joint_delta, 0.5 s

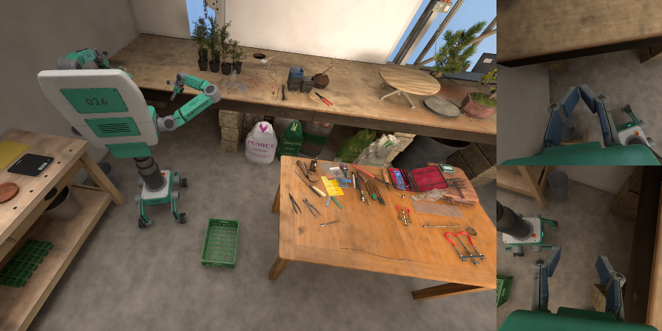R joints 147 63 45 119 132 59 -36, 426 -269 1045, 13 51 -85, 97 -24 0, 59. L joints 156 -7 -2 81 17 -44 162, 645 222 1169, 52 -11 -85, -21 -98 0, 3. Torso joints 245. Base. Camera -1201 -605 2086, 61 -14 -78, -15 -99 6

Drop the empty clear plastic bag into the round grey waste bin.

R498499500498501500498500 L498499500497500499501498 B551463587
